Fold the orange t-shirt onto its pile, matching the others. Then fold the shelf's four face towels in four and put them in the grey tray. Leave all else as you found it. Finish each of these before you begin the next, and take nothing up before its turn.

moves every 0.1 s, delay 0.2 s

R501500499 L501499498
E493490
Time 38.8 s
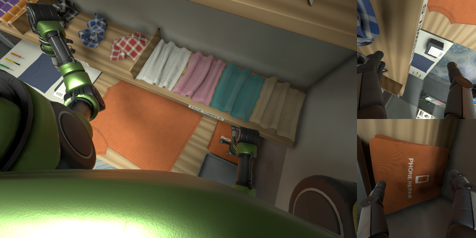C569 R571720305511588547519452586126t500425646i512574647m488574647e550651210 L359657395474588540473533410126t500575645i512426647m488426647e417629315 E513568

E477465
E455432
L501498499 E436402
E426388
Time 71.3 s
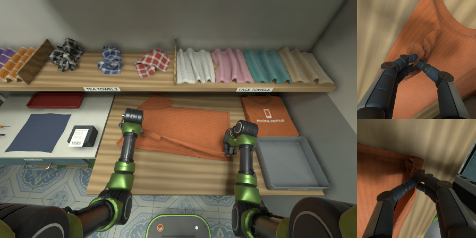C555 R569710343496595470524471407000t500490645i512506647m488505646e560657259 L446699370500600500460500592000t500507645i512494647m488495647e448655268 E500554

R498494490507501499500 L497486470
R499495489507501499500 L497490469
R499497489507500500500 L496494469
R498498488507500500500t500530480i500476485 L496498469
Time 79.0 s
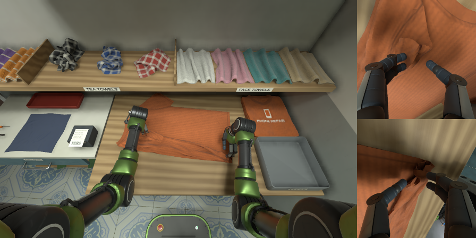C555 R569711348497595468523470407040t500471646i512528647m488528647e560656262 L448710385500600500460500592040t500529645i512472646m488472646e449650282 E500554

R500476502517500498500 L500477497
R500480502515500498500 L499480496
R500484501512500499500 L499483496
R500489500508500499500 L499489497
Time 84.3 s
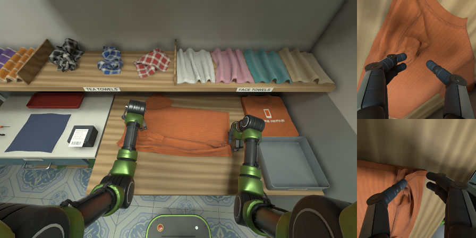C555 R578708356497598480523481404040t500471646i512528647m488528647e563655266 L448700383500600500460500592040t500529645i512472646m488472646e449650281 E500554

R500484500507500499500
R500488500505500499500
R500492499
R500496499
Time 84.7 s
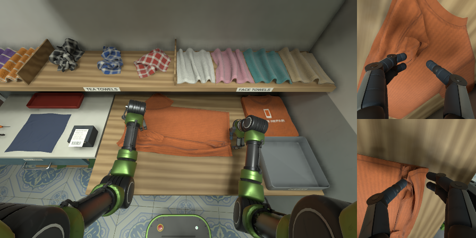C555 R578702357498599489523489403040t500471646i512528647m488528647e562656263 L448700384500600500460500592040t500529645i512472646m488472646e449650281 E500554

hold
hold
R499500499500498500500
R498500500501495500500
R496501501501491500500
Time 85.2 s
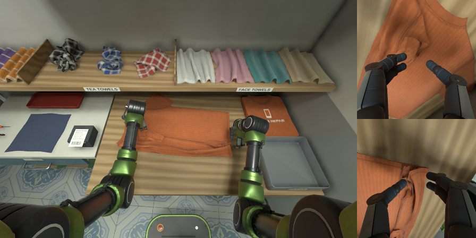C555 R578701357498599490523490403040t500471646i512528647m488528647e562656262 L448700384500600500460500592040t500529645i512472646m488472646e449650281 E500554

R495502501502487501500
R493502502502483501500
R492503502502480501500
R491503502502478501500
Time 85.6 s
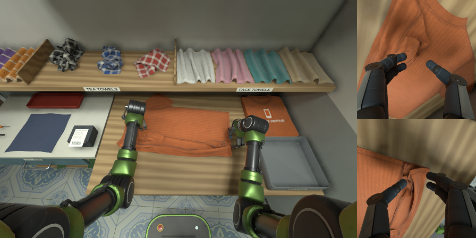C555 R577702358499600491535492407040t500471646i512528647m488528647e562656263 L448700384500600500460500592040t500529645i512472646m488472646e449650281 E500554

R491504502502477501500
R491504502503476501500
R491504503503476501500
R491503503503476501500
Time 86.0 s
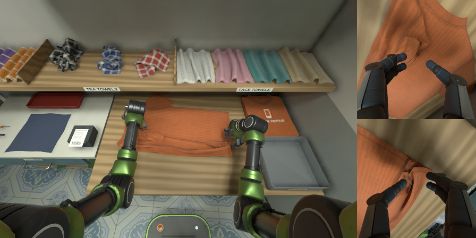C555 R574704359500600493557494418040t500471646i512528647m488528647e562656264 L448700384500600500460500592040t500529645i512472646m488472646e449650281 E500554

R490503503502477501500
R490504502502477501500
R490504502502477501500
R491504502502476501500
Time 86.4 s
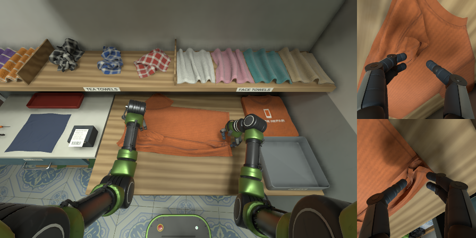C555 R571705360501600496574496433040t500471646i512528647m488528647e563655266 L448700384500600500460500592040t500529645i512472646m488472646e449650281 E500554

R491503502502477501500
R492503502502479501500
R493502502502482501500
R495502501502486501500
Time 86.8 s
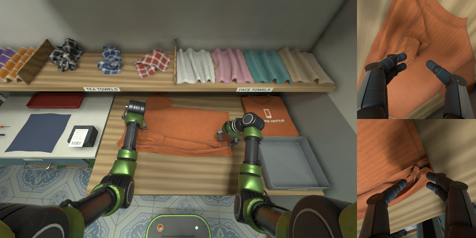C555 R568706361501600498590499457040t500471646i512528647m488528647e563654270 L448700384500600500460500592040t500529645i512472646m488472646e449650281 E500554

R496501501501489501500
hold
hold
hold
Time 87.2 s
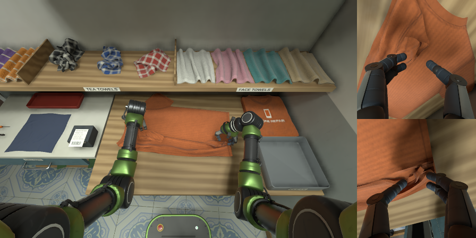C555 R567707361500600500595500470040t500471646i512528647m488528647e564654272 L448700383500600500460500592040t500529645i512472646m488472646e449650281 E500554

hold
R500500500500497500500
R501500501500494500500
R502501502500490500500
R502502503500486500500
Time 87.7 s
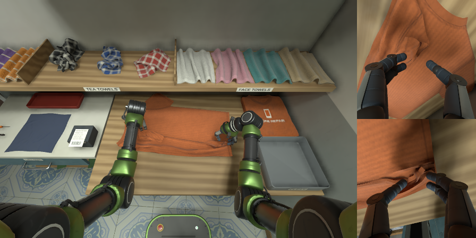C555 R566707362500600500596500472040t500471646i512528647m488528647e564654273 L448700383500600500460500592040t500529645i512472646m488472646e449650281 E500554

R503505503500482500500
R503507504501478500500
R503509504501476500500
R502511503500475500500
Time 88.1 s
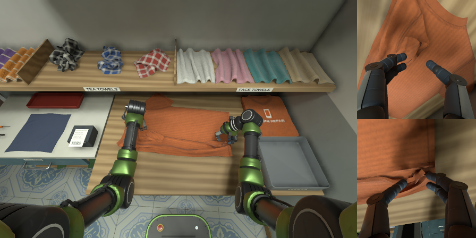C555 R567708363500600500599500484040t500471646i512528647m488528647e565652276 L448700383500600500460500592040t500529645i512472646m488472646e449650281 E500554

R501512502500478500500
R500513501500483500500
R500513500500489500500
R500513499
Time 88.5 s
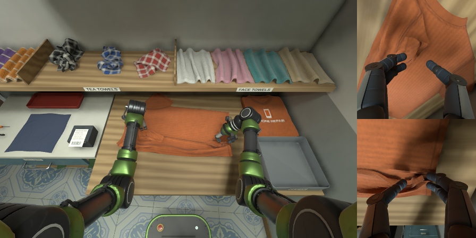C555 R568712364500600500599500513040t500471646i512528647m488528647e566650282 L448700383500600500460500592040t500529645i512472646m488472646e449650281 E500554

R500511499
R500509499
R500506499
hold
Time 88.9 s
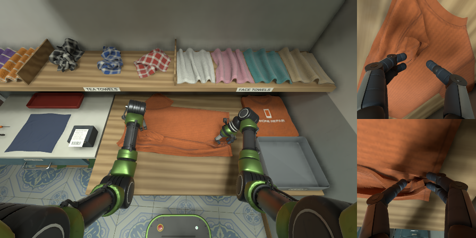C555 R568716364500600500598500520040t500471646i512528647m488528647e566649284 L448700383500600500460500592040t500529645i512472646m488472646e449650281 E500554

hold
hold
Rt500504500i500496500m500496500
Rt500505500i500495500m500495500
Rt500505500i500495500m500495500
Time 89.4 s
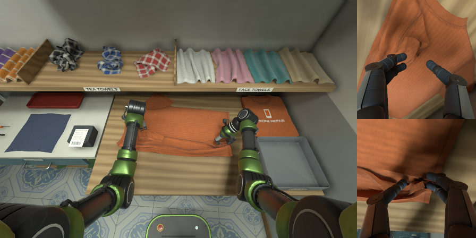C555 R568718364500600500598500520040t500471646i512528647m488528647e566649284 L448700383500600500460500592040t500529645i512472646m488472646e449650281 E500554

Rt500505500i500495500m500495500
Rt500505500i500495500m500495500
Rt500505500i500495500m500495500
Rt500505500i500495500m500495500
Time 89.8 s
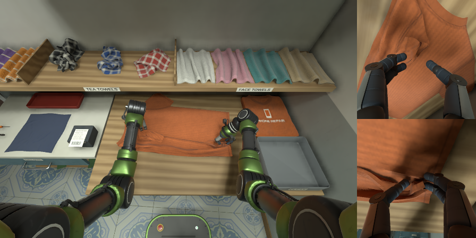C555 R568718364500600500598500520028t500478646i512522647m488522647e566649284 L448700383500600500460500592040t500529645i512472646m488472646e449650281 E500554

Rt500505500i500495500m500495500
Rt500505500i500495500m500495500
Rt500505500i500495500m500495500
Rt500505500i500495500m500495500
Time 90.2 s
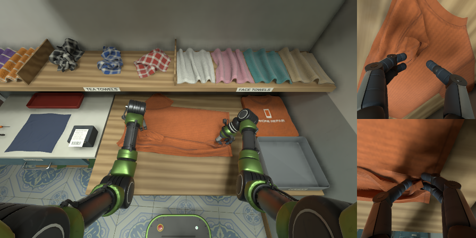C555 R568718364500600500598500520016t500484646i512516647m488516647e566649284 L448700383500600500460500592040t500529645i512472646m488472646e449650281 E500554

Rt500505500i500495500m500495500
Rt500505500i500495500m500495500
Rt500505500i500495500m500494500
Rt500505500i500495500m500494500
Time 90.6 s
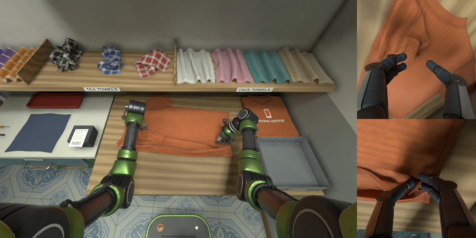C555 R568718364500600500598500520005t500489646i512511647m488511647e566649284 L448700383500600500460500592040t500529645i512472646m488472646e449650281 E500554

Rt500506500i500495500m500494500
Rt500506500i500495500m500493499
Ri500494500m500493499
Rt500509496i500494498m500491496
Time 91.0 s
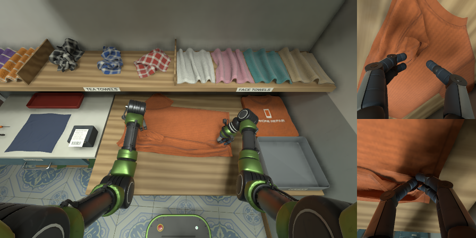C555 R568718364500600500598500520000t500494647i512506647m488507648e566649284 L448700383500600500460500592040t500529645i512472646m488472646e449650281 E500554

Rt500523487i500484492m500479490
Rt500534477i500475485m500470483
Rt500535473i500474483m500467480
Rt500534474i500476484
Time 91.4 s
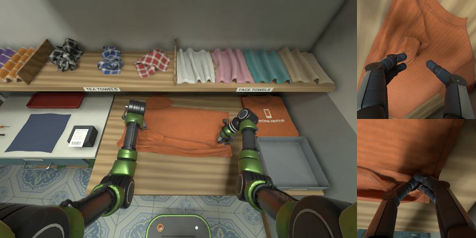C555 R568718364500600500598500520000t500496646i512501646m488507648e566649284 L448700383500600500460500592040t500529645i512472646m488472646e449650281 E500554

Rt500532476m500468481
Ri500481487
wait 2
R500496498500501499500
R500493497
R501489496500502500500
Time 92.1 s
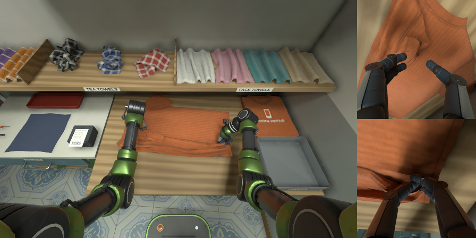C555 R568718364500600500598500520000t500499644i512496644m488506648e566649284 L448700383500600500460500592040t500529645i512472646m488472646e449650281 E500554

R501485495500503500500
R502481494500504500500
R502479491500505500500
R502479489500506500500
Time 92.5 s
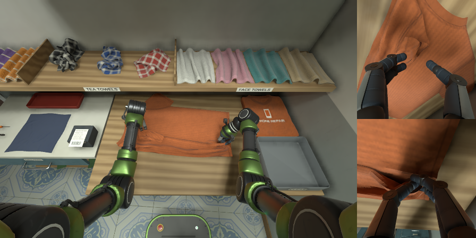C555 R569714363500600500598500518000t500499644i512496644m488506648e566650282 L448700383500600500460500592040t500529645i512472646m488472646e449650281 E500554

R502480487500507500500
R502481486500508500500
R502482484500508500500
R502482483500509500500
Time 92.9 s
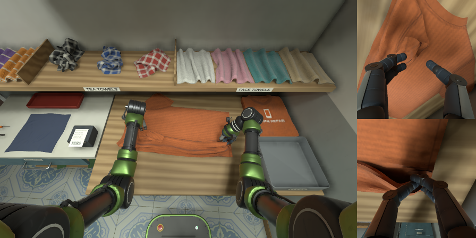C555 R569708360500600500599500511000t500499644i512496644m488506648e565652277 L448700383500600500460500592040t500529645i512472646m488472646e449650281 E500554

R502483481500509500500
R502484479500509500500
R501485477500508500500
R501486476500508500500
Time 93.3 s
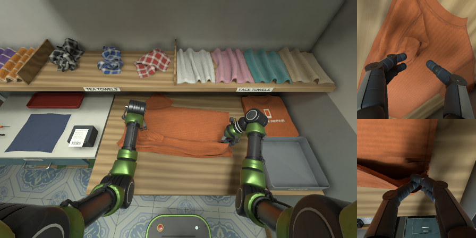C555 R570703356500600500600500502000t500499644i512496644m488506648e565654272 L448700383500600500460500592040t500529645i512472646m488472646e449650281 E500554

R501487475500508500500
R501490476500508500500
R501492478500507500500
R500494482500506500500
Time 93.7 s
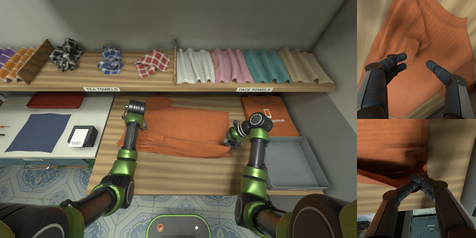C555 R571698348500600501600500492000t500499644i512496644m488506648e563656263 L448700383500600500460500592040t500529645i512472646m488472646e449650281 E500554

R500495486
R500497491
R500499494499501500500
R500499497
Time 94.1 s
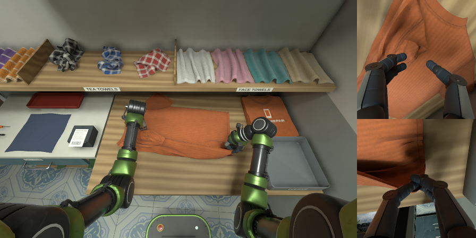C555 R571696342500600501599500486000t500500644i512496643m488506648e562657258 L448700384500600500460500592040t500529645i512472646m488472646e449650281 E500554

hold
hold
hold
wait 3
R499500496500501500500
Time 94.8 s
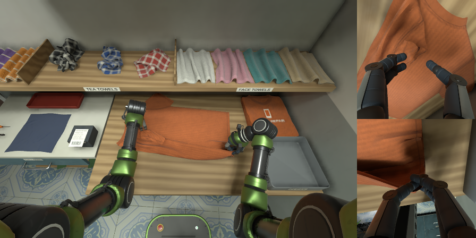C555 R571696341500600500599500485000t500500644i512496643m488506648e562657258 L448700384500600500460500592040t500529645i512472646m488472646e449650281 E500554

R498501493500503500500
R496502488500505500500
R495504484500507500500
R494506479500509500500
R493508477501511500500
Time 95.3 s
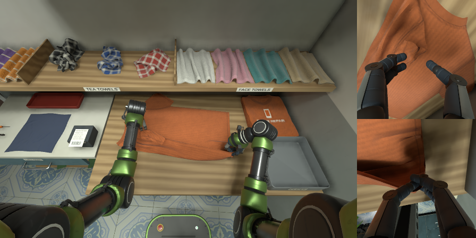C555 R570697339500600500598500481000t500500644i512496643m488506648e560657254 L448700384500600500460500592040t500529645i512472646m488472646e449650281 E500554

R492511475500511500500
R491512476500511500500
R491514477500509500500
R491516479500507500500
